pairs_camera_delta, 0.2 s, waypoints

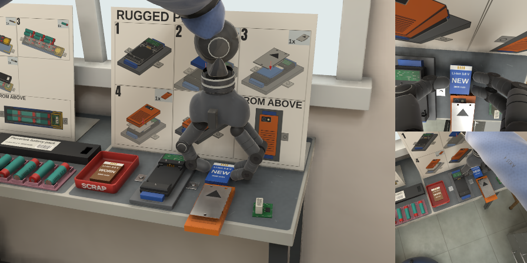R 46 80 963, 5 88 46, 95 10 -29, 44, tips 0 -34 159, 15 32 160, -15 32 160. Camera 533, -4 -89 -46

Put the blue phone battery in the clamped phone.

position x=+0 y=+0 z=+0 rotation rx=+0.0 ry=+0.0 rz=+0.0 grip=-6 thumb thumb_x=+0 thumb_y=+5 thumb_z=+0 index index_x=+0 index_y=-4 index_z=+0 middle middle_x=+0 middle_y=-4 middle_z=+0
